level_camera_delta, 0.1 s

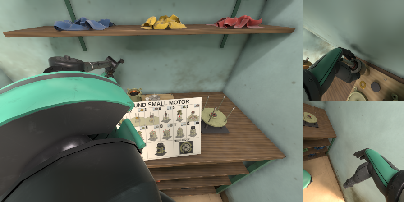R 420 100 -261, 0 100 0, 76 0 66, 96, tips 15 -12 123, 21 106 124, 4 106 125, -13 107 122, -28 104 102. L -321 435 737, 2 100 5, 86 0 -52, 50, tips 15 -15 125, 24 -79 125, 6 -79 125, -10 -41 58, -22 -41 53. Base. Head 57 39. Camera 583, 0 64 77, 100 1 0

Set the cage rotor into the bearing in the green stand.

R501501496500500500500 L504450494501500500485t504453483i497525494m500524492r500499498l500500499 B500500500 E500500
